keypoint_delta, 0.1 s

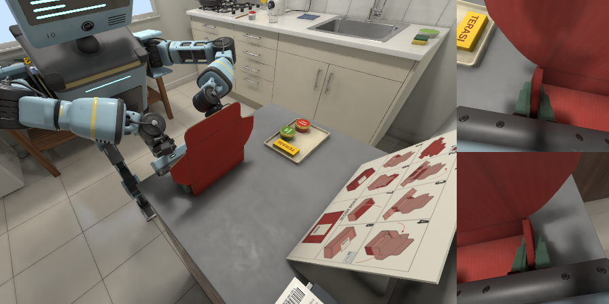R -147 504 372, 45 75 -48, -72 -2 -70, 9. L 5 504 517, 48 74 -47, -72 3 -69, 9. Base. Camera 532, -4 70 72, 100 5 0

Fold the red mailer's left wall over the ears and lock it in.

R504500503509501507479495478 L499500496493503495522496525 B500500500
